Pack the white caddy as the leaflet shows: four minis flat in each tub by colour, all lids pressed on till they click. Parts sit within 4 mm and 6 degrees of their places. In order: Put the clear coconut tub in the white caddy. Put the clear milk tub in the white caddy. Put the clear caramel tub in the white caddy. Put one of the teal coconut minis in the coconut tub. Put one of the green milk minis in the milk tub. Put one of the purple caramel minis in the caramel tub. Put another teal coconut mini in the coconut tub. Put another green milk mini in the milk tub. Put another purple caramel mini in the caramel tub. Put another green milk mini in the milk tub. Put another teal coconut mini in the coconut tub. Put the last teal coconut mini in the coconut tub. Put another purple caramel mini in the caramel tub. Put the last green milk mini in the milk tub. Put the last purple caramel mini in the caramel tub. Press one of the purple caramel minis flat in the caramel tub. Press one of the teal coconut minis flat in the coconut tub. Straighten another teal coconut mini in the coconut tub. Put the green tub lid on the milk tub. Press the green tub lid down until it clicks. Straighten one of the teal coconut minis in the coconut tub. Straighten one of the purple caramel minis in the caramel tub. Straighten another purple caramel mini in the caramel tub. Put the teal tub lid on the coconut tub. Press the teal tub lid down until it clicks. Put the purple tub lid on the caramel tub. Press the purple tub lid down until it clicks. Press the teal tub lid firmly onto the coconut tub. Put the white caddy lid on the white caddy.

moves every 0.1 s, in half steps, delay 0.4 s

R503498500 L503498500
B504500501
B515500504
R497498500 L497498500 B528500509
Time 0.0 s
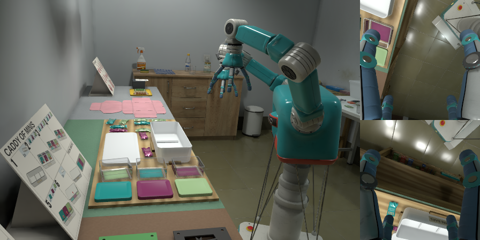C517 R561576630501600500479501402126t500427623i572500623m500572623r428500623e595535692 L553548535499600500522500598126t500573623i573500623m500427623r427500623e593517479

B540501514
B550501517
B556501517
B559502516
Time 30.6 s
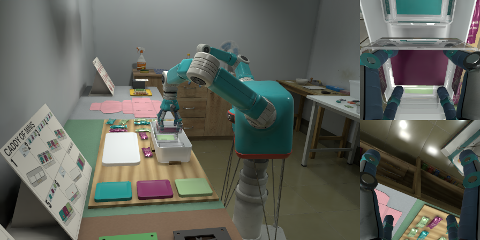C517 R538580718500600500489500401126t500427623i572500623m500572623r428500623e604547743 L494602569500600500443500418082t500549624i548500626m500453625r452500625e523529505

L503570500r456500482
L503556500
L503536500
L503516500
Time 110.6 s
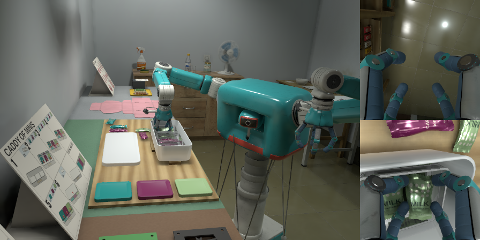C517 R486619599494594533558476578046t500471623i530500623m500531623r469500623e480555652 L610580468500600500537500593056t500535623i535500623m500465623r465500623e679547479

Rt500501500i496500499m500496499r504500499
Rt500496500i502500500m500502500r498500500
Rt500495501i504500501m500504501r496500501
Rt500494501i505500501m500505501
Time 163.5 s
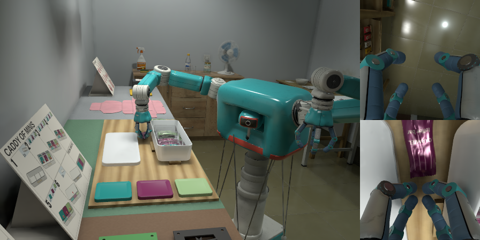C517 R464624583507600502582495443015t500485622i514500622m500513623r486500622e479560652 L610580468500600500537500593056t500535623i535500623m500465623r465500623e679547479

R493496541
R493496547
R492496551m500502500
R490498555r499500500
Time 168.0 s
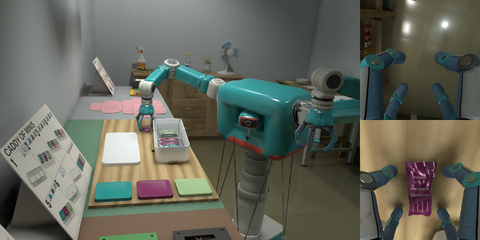C517 R463627626501600500587500450082t500452623i548500623m500548623r453500623e491555691 L610580468500600500537500593056t500535623i535500623m500465623r465500623e679547479

R501488501t500511500i488500500m500488500r512500500
R500488500t500511500i488500500m500488500
R501492501t500512500i488500500m500488500r512500500
Rt500512500i488500500m500488500r512500500
Rt500502500i497500500m500497500r503500500
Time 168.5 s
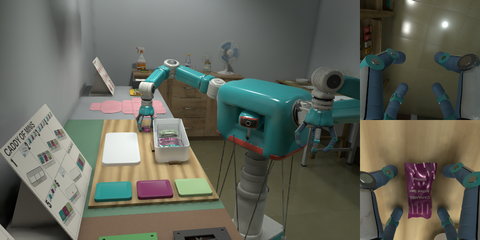C517 R463627626501600500587499450081t500453623i547500623m500547623r453500623e491555691 L610580468500600500537500593056t500535623i535500623m500465623r465500623e679547479

Rt500506498i492500498m500492498r508500498
Rt500505498i493500498m500493498r508500498
Rt500507498i491500498m500491498r509500497
Rt500505499i492500499m500490498r509500498
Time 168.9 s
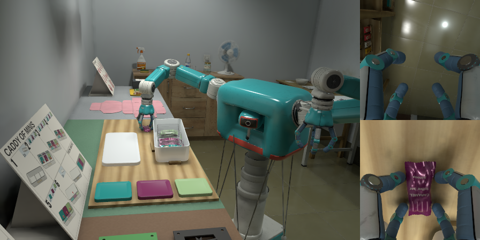C517 R463626626501600500587499450053t500467623i534500623m500534623r466500623e491555691 L610580468500600500537500593056t500535623i535500623m500465623r465500623e679547479

Rt500506499i491500498m500489497r510500497
Rt500506498i490500497
Rr510500497
R500494500
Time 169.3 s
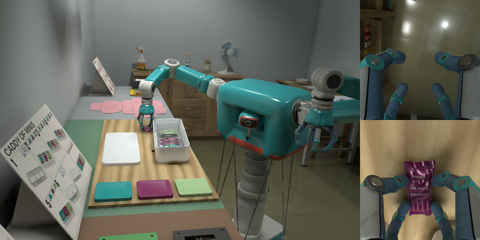C517 R463626626501600500587500450046t500471622i529500622m500531623r471500622e491555691 L610580468500600500537500593056t500535623i535500623m500465623r465500623e679547479

R501470499
R504442496
R508424489
R513420479500502500500
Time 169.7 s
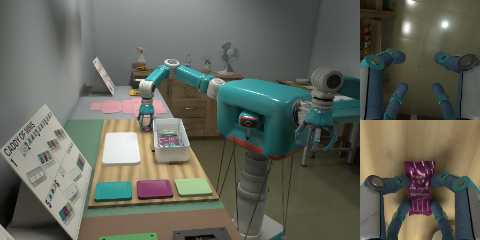C517 R463626626501600500587500450045t500471622i529500623m500530623r471500622e491555691 L610580468500600500537500593056t500535623i535500623m500465623r465500623e679547479

R521426462497516500500
R531434446492532497500
R538450431489554492500
R538466422487574487500e484482456
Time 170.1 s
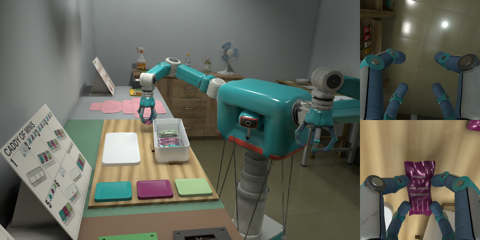C517 R464613624500600500587500450045t500471622i529500622m500530623r471500622e492552691 L610580468500600500537500593056t500535623i535500623m500465623r465500623e679547479

R540480418487582484500
R541490419489582483500
R544498422487582482500
R545498421484582482500
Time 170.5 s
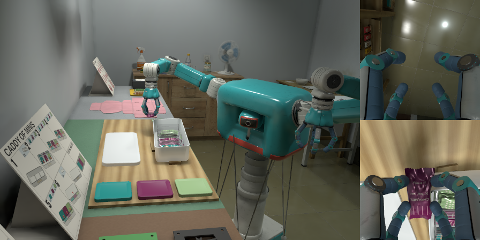C517 R471601611503600493566493426045t500471622i529500622m500530623r471500622e490549686 L610580468500600500537500593056t500535623i535500623m500465623r465500623e679547479

R551500415486580480500
R554504409486578477500e489492446
R555514408486578475500e490492442
R554522415486574472500e492498443
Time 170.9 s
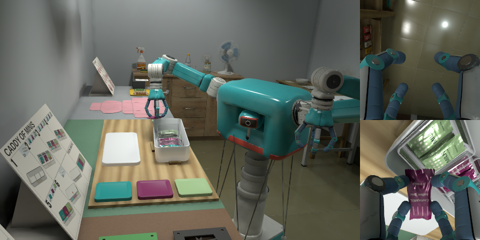C517 R480600592507598481509480402045t500471622i529500622m500530623r471500622e486547676 L610580468500600500537500593056t500535623i535500623m500465623r465500623e679547479

R540534441490550479500
R524540467496524490500
R510526487497510497500
hold
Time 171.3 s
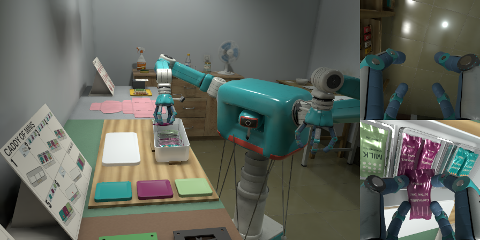C517 R491602572508594466450475417045t500471622i529500622m500530623r471500622e484546664 L610580468500600500537500593056t500535623i535500623m500465623r465500623e679547479

R501498501
hold
hold
R511500503501498499500
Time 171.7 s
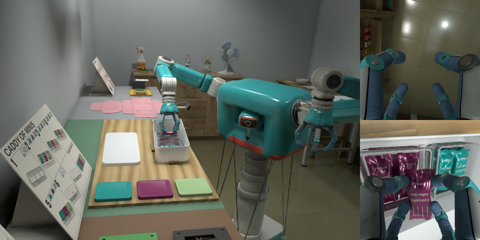C517 R496609565508592461434476429045t500471622i529500622m500530623r471500622e482548657 L610580468500600500537500593056t500535623i535500623m500465623r465500623e679547479

R521506504500498497500
R517520503
R508532503
R504532501
R503522503
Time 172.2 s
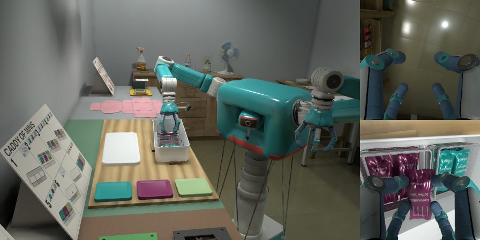C517 R497609565509592462434476428045t500471622i529500622m500530623r471500622e482548657 L610580468500600500537500593056t500535623i535500623m500465623r465500623e679547479

R501510501
R501502501
hold
hold
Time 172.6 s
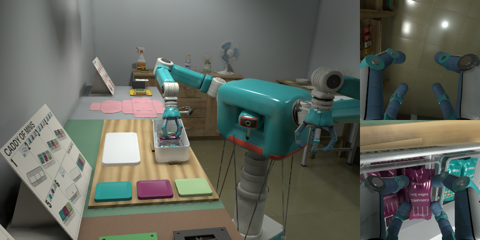C517 R499615565510592461434477428045t500471622i529500622m500530623r471500622e481550656 L610580468500600500537500593056t500535623i535500623m500465623r465500623e679547479

Ri491500497
Rt500503499i495500498m500493497r506500498
Rt500498500i501500500m500500499r499500500
Rt500494501i506500501m500504500r495500501
Rt500494501i506500501m500505501r494500501
Rt500495501i507500501m500505501r494500501
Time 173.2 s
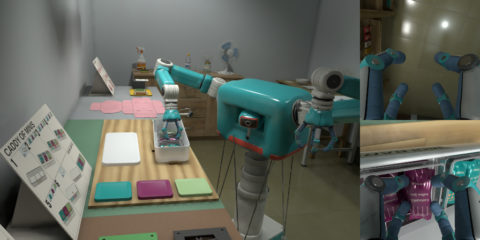C517 R499617566510592461434477428045t500471622i529500622m500530623r471500622e481551656 L610580468500600500537500593056t500535623i535500623m500465623r465500623e679547479

R500496500t500498500i504500500
R500480500i501500500m500501500r499500500
R499460499
R499450499
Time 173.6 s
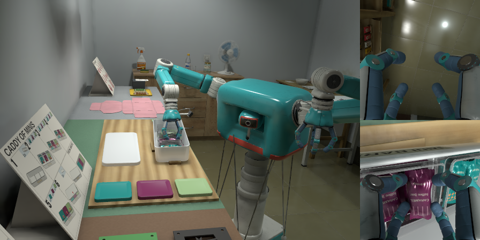C517 R499617566510592461434477428052t500467623i532500623m500533623r468500623e481551656 L610580468500600500537500593056t500535623i535500623m500465623r465500623e679547479

R500450500e508476500
R500468500
hold
hold
